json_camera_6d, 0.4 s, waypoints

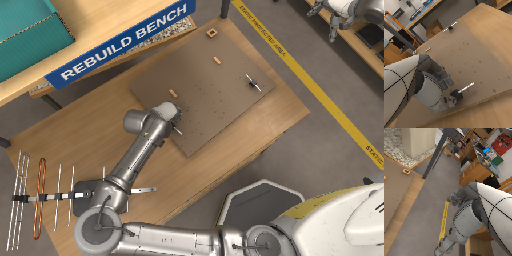R 442 -348 975, 0 30 95, -39 -88 28, 104, tips 9 -10 133, 25 112 135, 7 113 135, -11 113 131. L -78 -20 1087, 0 30 95, -68 70 -22, 25, tips 15 -30 134, 25 -71 136, 6 -71 135, -11 -43 71. Base. Camera 1098, 0 -30 -95
{"right": {"position": [0.442, -0.348, 0.975], "rotation": [-0.920, 0.373, -0.121, -0.392, -0.877, 0.278], "gripper": 0.104, "thumb": [0.009, -0.010, 0.133], "index": [0.025, 0.112, 0.135], "middle": [0.007, 0.113, 0.135], "ring": [-0.011, 0.113, 0.131]}, "left": {"position": [-0.078, -0.020, 1.087], "rotation": [0.734, 0.649, -0.202, -0.680, 0.699, -0.222], "gripper": 0.025, "thumb": [0.015, -0.030, 0.134], "index": [0.025, -0.071, 0.136], "middle": [0.006, -0.071, 0.135], "ring": [-0.011, -0.043, 0.071]}, "base": [0.000, 0.000, 0.000]}

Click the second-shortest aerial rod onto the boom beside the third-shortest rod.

{"right": {"position": [0.442, -0.348, 0.975], "rotation": [-0.920, 0.373, -0.120, -0.392, -0.877, 0.279], "gripper": 0.104, "thumb": [0.009, -0.010, 0.133], "index": [0.025, 0.112, 0.135], "middle": [0.007, 0.113, 0.135], "ring": [-0.011, 0.113, 0.131]}, "left": {"position": [-0.079, -0.015, 1.105], "rotation": [0.734, 0.648, -0.203, -0.679, 0.699, -0.222], "gripper": 0.025, "thumb": [0.015, -0.030, 0.134], "index": [0.025, -0.072, 0.136], "middle": [0.006, -0.071, 0.135], "ring": [-0.011, -0.043, 0.071]}, "base": [0.000, 0.000, 0.000]}
